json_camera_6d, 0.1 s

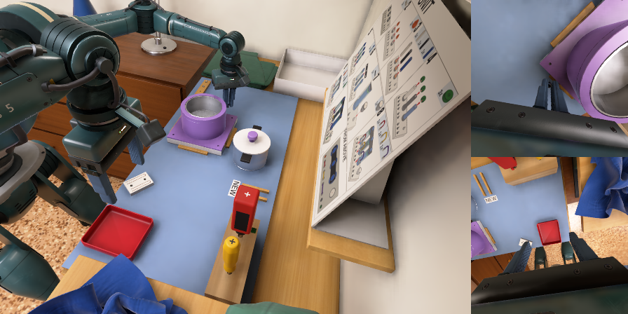R -182 31 462, -6 69 72, -28 68 -68, 76. L -25 -187 985, -7 69 72, -95 17 -26, 8. Base. Camera 654, 7 -70 -71
{"right": {"position": [-0.182, 0.031, 0.462], "rotation": [0.959, 0.241, -0.152, -0.278, 0.678, -0.680], "gripper": 0.076}, "left": {"position": [-0.025, -0.187, 0.985], "rotation": [0.304, 0.700, -0.646, -0.950, 0.171, -0.262], "gripper": 0.008}, "base": [0.000, 0.000, 0.000]}

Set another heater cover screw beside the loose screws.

{"right": {"position": [-0.182, 0.031, 0.462], "rotation": [0.959, 0.241, -0.152, -0.278, 0.678, -0.680], "gripper": 0.076}, "left": {"position": [-0.035, -0.200, 0.994], "rotation": [0.449, 0.665, -0.597, -0.890, 0.277, -0.361], "gripper": 0.000}, "base": [0.000, 0.000, 0.000]}
